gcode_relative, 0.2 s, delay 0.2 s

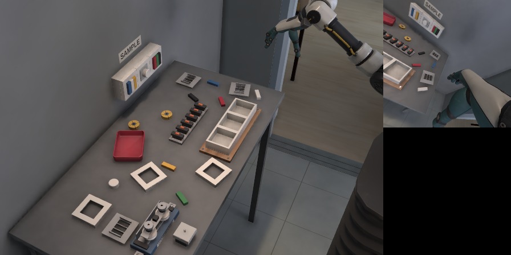R 547 -438 210, 0 0 -100, 100 0 0, 96, tips 15 -12 123, 21 106 124, 4 106 125, -13 107 122, -28 104 102. Base. Camera 140 844 1042, 38 -62 -68, -85 -53 0

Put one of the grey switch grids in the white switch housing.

G91 G1 X4.2 Y0.9 Z-1.8 A-0.1 B0.2 C0.0 S96.0
M100 (base) 32.1 13.6 1.3
